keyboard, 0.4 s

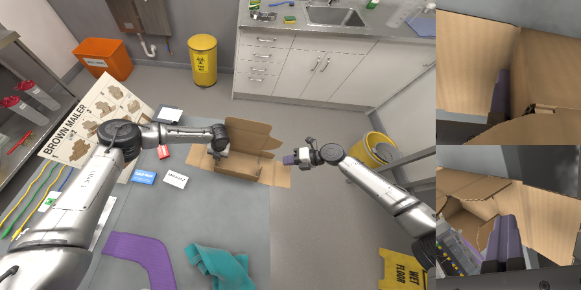R 307 627 269, -69 71 16, 68 71 -17, 0. L 2 675 313, -1 100 -6, 97 0 -24, 3. Base. Camera 694, 0 87 49, 100 0 0

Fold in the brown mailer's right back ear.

R> a8 f22 w63 L> x2
